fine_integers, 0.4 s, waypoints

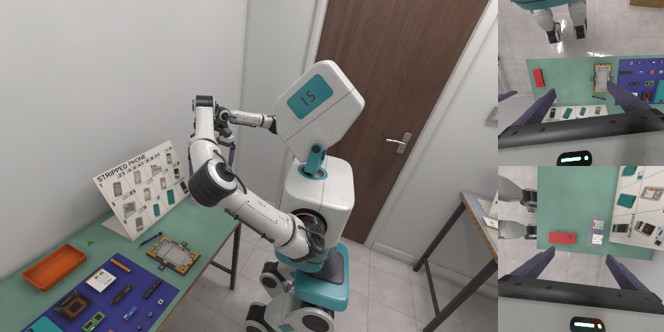R 524 -207 196, 2 11 -99, 99 -15 0, 128. L 431 94 332, 0 0 -100, 0 100 0, 128. Base. Camera 89 710 807, 24 -82 -51, -94 -33 9
52375,-20710,19581,-23236,-19992,-1329,12800,43070,9420,33165,-2,31415,5,12800,0,0,0

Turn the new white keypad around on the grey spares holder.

52245,-22677,19166,-23446,-20961,17,12800,43076,9416,33167,0,31416,0,12800,-4,2,2
